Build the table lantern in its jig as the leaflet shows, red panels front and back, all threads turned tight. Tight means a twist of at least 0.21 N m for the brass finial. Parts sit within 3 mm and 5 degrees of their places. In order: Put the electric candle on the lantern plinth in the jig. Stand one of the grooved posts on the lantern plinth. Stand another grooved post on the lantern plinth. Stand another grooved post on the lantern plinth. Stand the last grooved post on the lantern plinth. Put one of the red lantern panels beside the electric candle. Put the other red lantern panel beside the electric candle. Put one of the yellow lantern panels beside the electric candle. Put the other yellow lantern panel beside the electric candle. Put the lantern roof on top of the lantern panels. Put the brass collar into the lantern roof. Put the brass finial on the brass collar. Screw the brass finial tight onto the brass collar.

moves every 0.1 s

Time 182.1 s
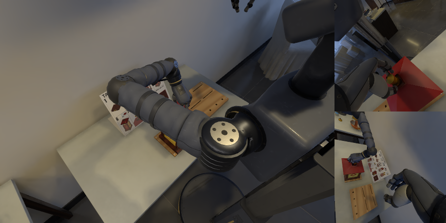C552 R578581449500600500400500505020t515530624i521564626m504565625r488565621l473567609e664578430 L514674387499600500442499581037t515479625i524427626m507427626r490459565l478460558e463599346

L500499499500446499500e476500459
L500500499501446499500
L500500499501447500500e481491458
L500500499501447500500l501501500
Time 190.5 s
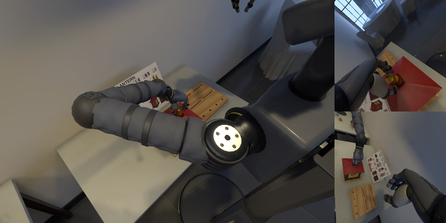C552 R578581448500600500400500505020t515530624i521564626m504565625r488565621l473567609e664578430 L514674387500600499415500447037t515480624i524427625m506427625r490459566l479461559e452588320

L501499500500476500500e503475502
L502500498500478499500e500496496
L501499498500479500500e495517487
L500500499500479500500
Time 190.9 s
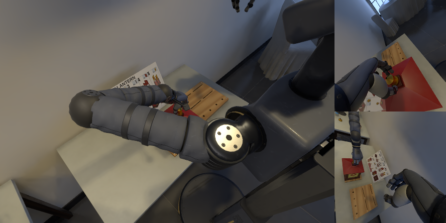C552 R578581449500600500400500505020t515530624i521564626m504565625r488565621l473567609e664578430 L515674387500600499437500422037t515480624i524427625m506427625r490459566l479461559e451585318

L498500500500478500500
L499500500500473500500
L500500501500464501500
L501499501500456501500
